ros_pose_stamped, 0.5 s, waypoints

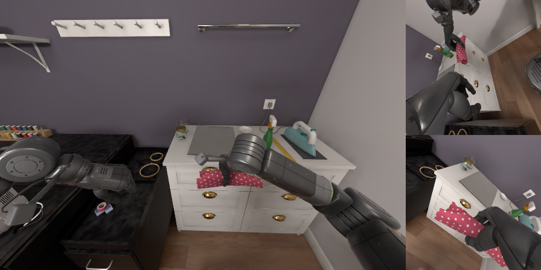R 472 -59 364, 0 0 -100, 100 9 0, 25, tips 18 32 125, 21 72 126, 4 71 125, -13 68 122, -28 75 109. L 370 250 383, 16 6 -99, -35 94 0, 13, tips 14 -27 124, 15 -66 125, 6 -43 74, -10 -40 66, -22 -39 59. Base. Camera 124 5 744, 87 4 -49, 4 -100 0
right_pose: {position: {x: 0.4719, y: -0.0587, z: 0.3635}, orientation: {x: -0.675, y: -0.738, z: 0.001, w: 0.001}}
right_gripper: {position: 0.0252}
right_thumb: {thumb_x: 0.0182, thumb_y: 0.0316, thumb_z: 0.1252}
right_index: {index_x: 0.0209, index_y: 0.0722, index_z: 0.1255}
right_middle: {middle_x: 0.0038, middle_y: 0.0713, middle_z: 0.1251}
right_ring: {ring_x: -0.0129, ring_y: 0.0682, ring_z: 0.1217}
right_little: {little_x: -0.0277, little_y: 0.0749, little_z: 0.1094}
left_pose: {position: {x: 0.3696, y: 0.2503, z: 0.3828}, orientation: {x: -0.175, y: 0.981, z: 0.016, w: 0.084}}
left_gripper: {position: 0.0127}
left_thumb: {thumb_x: 0.0144, thumb_y: -0.0272, thumb_z: 0.1242}
left_index: {index_x: 0.0152, index_y: -0.0664, index_z: 0.1251}
left_middle: {middle_x: 0.0062, middle_y: -0.0433, middle_z: 0.0742}
left_ring: {ring_x: -0.0096, ring_y: -0.0402, ring_z: 0.0659}
left_little: {little_x: -0.0216, little_y: -0.0391, little_z: 0.0595}
base: {forward: 0.0000, left: 0.0000, turn_left: 0.000}

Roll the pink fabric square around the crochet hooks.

right_pose: {position: {x: 0.4695, y: -0.0582, z: 0.3652}, orientation: {x: -0.675, y: -0.738, z: 0.000, w: 0.000}}
right_gripper: {position: 0.0239}
right_thumb: {thumb_x: 0.0181, thumb_y: 0.0330, thumb_z: 0.1248}
right_index: {index_x: 0.0210, index_y: 0.0717, index_z: 0.1253}
right_middle: {middle_x: 0.0038, middle_y: 0.0709, middle_z: 0.1258}
right_ring: {ring_x: -0.0129, ring_y: 0.0671, ring_z: 0.1217}
right_little: {little_x: -0.0271, little_y: 0.0755, little_z: 0.1097}
left_pose: {position: {x: 0.3668, y: 0.2509, z: 0.3838}, orientation: {x: -0.175, y: 0.981, z: 0.015, w: 0.085}}
left_gripper: {position: 0.0131}
left_thumb: {thumb_x: 0.0145, thumb_y: -0.0271, thumb_z: 0.1243}
left_index: {index_x: 0.0149, index_y: -0.0668, index_z: 0.1250}
left_middle: {middle_x: 0.0061, middle_y: -0.0436, middle_z: 0.0738}
left_ring: {ring_x: -0.0096, ring_y: -0.0402, ring_z: 0.0652}
left_little: {little_x: -0.0214, little_y: -0.0392, little_z: 0.0588}
base: {forward: -0.0296, left: -0.0023, turn_left: 0.004}
